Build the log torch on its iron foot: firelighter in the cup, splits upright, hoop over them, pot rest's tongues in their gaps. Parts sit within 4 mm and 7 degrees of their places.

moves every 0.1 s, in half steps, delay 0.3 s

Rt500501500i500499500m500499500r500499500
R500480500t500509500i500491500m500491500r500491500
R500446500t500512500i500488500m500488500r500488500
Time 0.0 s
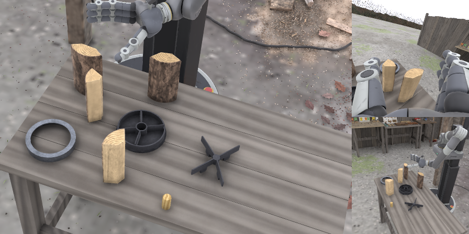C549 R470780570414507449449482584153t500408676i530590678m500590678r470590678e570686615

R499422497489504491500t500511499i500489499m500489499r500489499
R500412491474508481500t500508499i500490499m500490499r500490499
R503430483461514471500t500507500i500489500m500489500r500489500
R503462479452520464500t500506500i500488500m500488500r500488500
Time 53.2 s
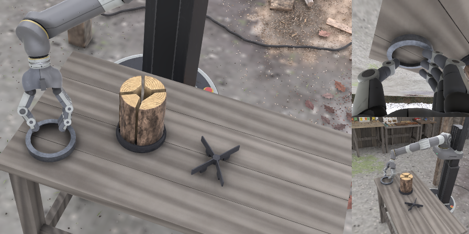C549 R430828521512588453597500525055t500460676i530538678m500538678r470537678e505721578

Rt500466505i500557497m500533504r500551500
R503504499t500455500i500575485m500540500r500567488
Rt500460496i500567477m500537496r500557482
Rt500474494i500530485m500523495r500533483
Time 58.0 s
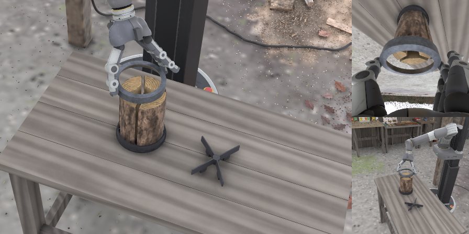C549 R496785530527588460582500557140t500417676i530600675m500580679r470602674e553681604

hold
R500498500
hold
R500504500
R500514500
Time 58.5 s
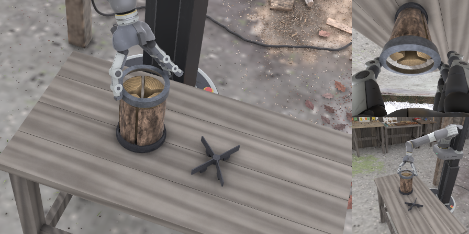C549 R498787529527587460582500557140t500417676i530600675m500579679r470602674e554682604

R500522500
R499526502
R499524502
R499522502
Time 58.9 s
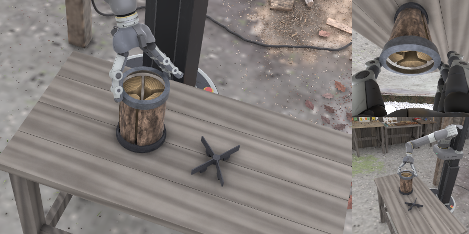C549 R498789529528587460582500557140t500417676i530600675m500579679r470602674e554683603

R499518502
hold
hold
hold
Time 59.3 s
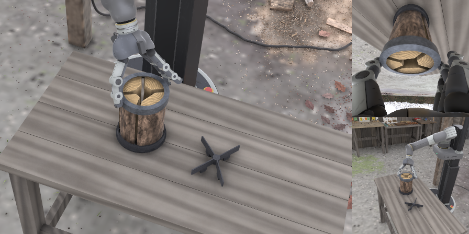C549 R498795529528587460582500557140t500417676i530600675m500579679r470602674e554687601

R500502500t500525504m500461503r500505497
Rt500508502m500487503r500502499
Rt500499500m500501500r500501500
Rt500498500m500502500
Rt500497500m500502500
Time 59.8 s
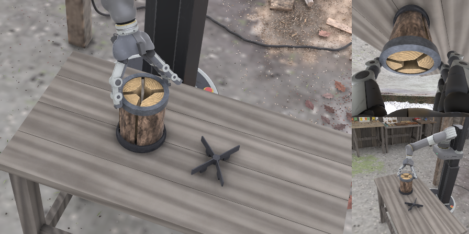C549 R498795529527587460582500557140t500416676i530600675m500580679r470602674e554687601

Rt500496501m500503501r500498501
Rt500493500i500512493m500507500r500511493
Rt500495500i500518488r500517489
Ri500517488r500516489
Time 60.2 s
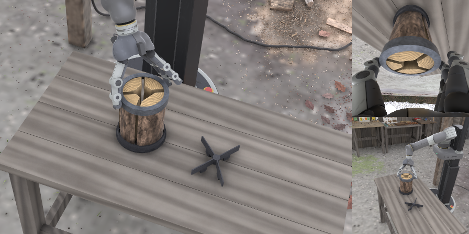C549 R498796529528587460582500557147t500413676i530600675m500583678r470602674e554687601

Ri500510492m500501500r500510492
R499498502r500509493
R496486507i500506495e506496506
R493472512r500504496e506484510
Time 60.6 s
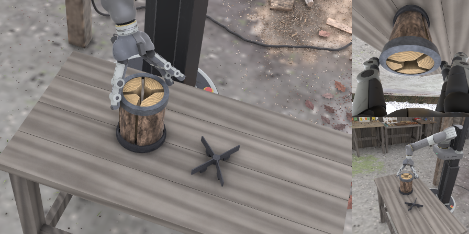C549 R498796529528587460582500557153t500407676i530614666m500590678r470617664e554688601

R489466515i500505496
R489468515i500505496r500503497
R492480509i500505496r500503497
R498494503i500505495
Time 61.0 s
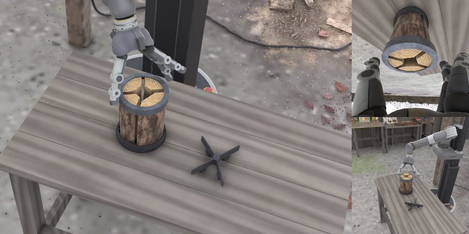C549 R497792531527587460582500557153t500407676i530617664m500590678r470622659e554686602

hold
Ri500504496r500503497
R500494500t500504500i500504496m500496500r500504496
R500468500t500512500m500488500
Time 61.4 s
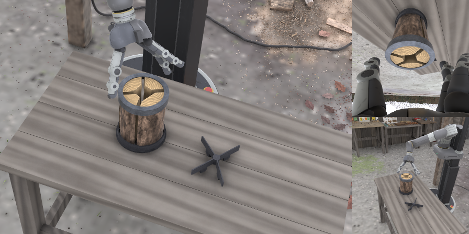C549 R496788533527587460582500557153t500407676i530621660m500590678r470620661e553682603

R500436500r500505495
R499408502t500510499m500490499
R501394503503498502500t500508499m500490499e502446545
R504402509508492507500t500507499m500489499e504456541
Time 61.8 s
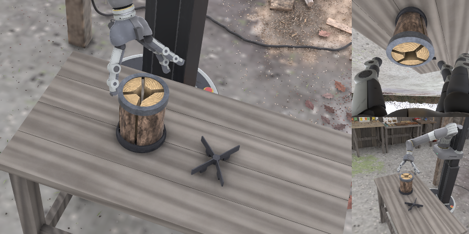C549 R496783532527587460582500557143t500415677i530620661m500582679r470619662e553680604

R511424518515484511500t500506500m500488500
R515466527523474516500t500507500m500488500
R515506534530464519500t500508500m500487500
R517538535532456525500t500508500m500488500
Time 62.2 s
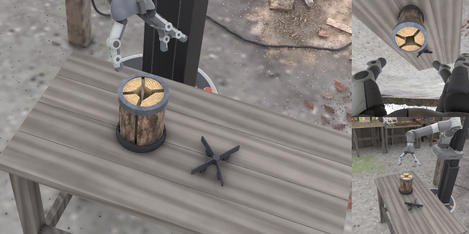C549 R496762534526590464580501560121t500425676i530620661m500568678r470619662e553669613

R519556536533448528500t500509500m500488500
R520560530528442527500t500509500m500488500
R520556518525440525500t500509500m500488500
R520548505518438524500t500510500m500488500
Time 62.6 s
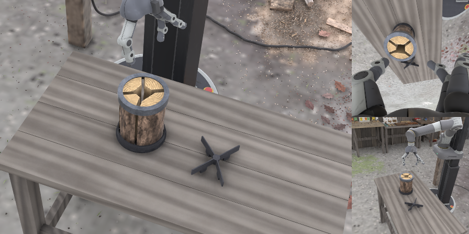C549 R500765542517598491560497580098t500433676i530620661m500554678r470619662e555668616

R525538493512436523500t500510500m500488500
R531526481507436520500t500510500m500495500
R538518466504436518500t500511500m500495500
R545510452497434517500t500511500m500497500
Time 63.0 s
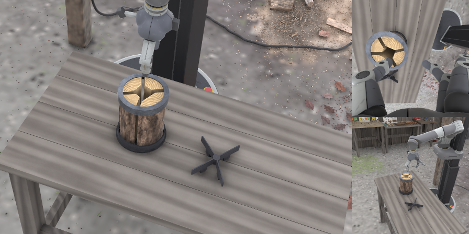C549 R504776545496599511517490598074t500443676i530620661m500540678r470619662e560675614

R558502443492432514500t500512500
R571492435489432512500t500512500
R582484429485434510500t500506499i500504497m500489498r500504496
R586480429483438509500i500505495m500499500r500505495
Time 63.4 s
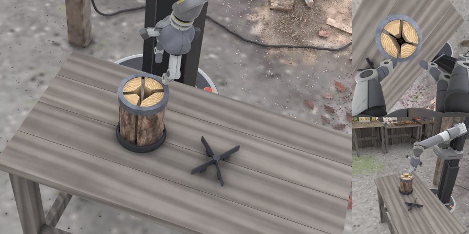C549 R513780537478597505468488594056t500455676i530620661m500533678r470619662e567679617

R590480434481444505500t500507498i500504497m500492498r500505496
R592486439479450504500t500503500i500503497m500505501r500508493
R588496446480454503500r500505496
R583512455481460501500r500503497
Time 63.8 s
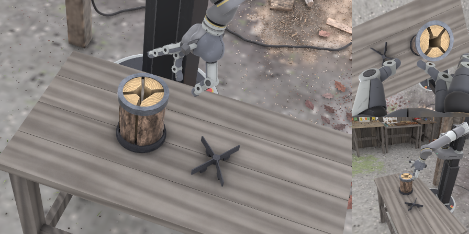C549 R531777521473595482427492568042t500463676i530623659m500528677r470619662e571678623

R571530464482468499500
R550550476487478499500
R531570485491486500500
R514594492e510544478
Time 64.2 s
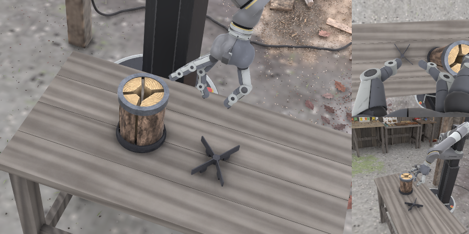C549 R548777510480591464410497544043t500466676i530625657m500531678r470624658e573677626

R502612497e508554470
R497618501499500497500e505558466
R496616502
R496604502
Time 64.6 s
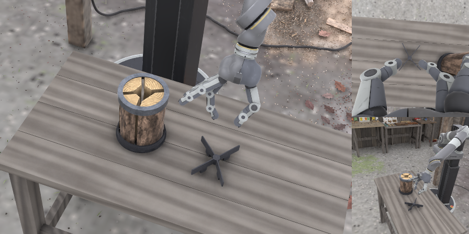C549 R557795506484588456405499532044t500466676i530625657m500532678r470625657e576685623

R495584502
R496548502
hold
hold
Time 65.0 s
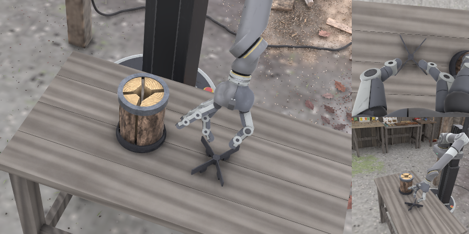C549 R557817506485588456405499531044t500466676i530625657m500532678r470625657e577698616

hold
R494520490
R493540480
R492544477
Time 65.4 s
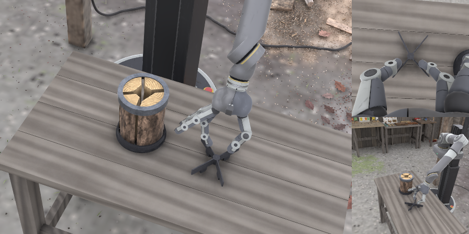C549 R557823506485588456405500532044t500466676i530625657m500532678r470625657e576702615

R492536482
R496520491
hold
hold
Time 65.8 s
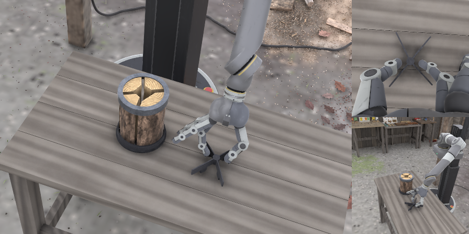C549 R555831502485589456405500532044t500466676i530625657m500532678r470625657e575708611

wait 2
Rt500504500m500496500
Rm500495500
Rt500504500m500495500
Rt500504500m500495500
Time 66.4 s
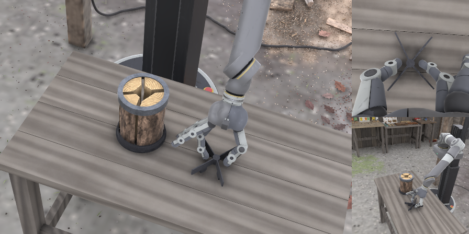C549 R555832501485588456405500532044t500466676i530625657m500532678r470625657e574710609

Rt500504500m500495500
Rt500504500m500495500
Rt500504500m500495500
Rt500504500m500495500
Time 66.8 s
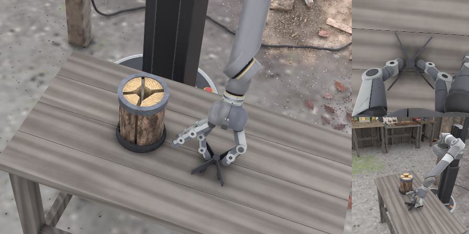C549 R555832501485588456405500532034t500470676i530625657m500527678r470625657e574710609

Rt500504500m500495500
Rt500504500m500495500
Rt500504501m500501500
Rt500499500m500499499
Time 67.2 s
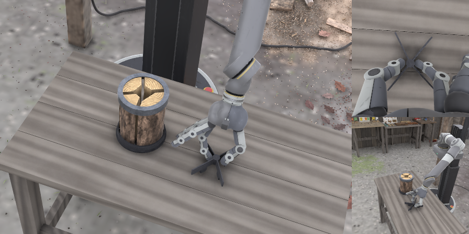C549 R555832501485588456405500532025t500474675i530625657m500521678r470625657e574710609

Rt500509496i500496503m500483493r500497503
Rt500519492i500493506m500467485r500493506
R500494500t500527487i500493506m500459477r500493506
R500468500i500492506m500461478r500492506
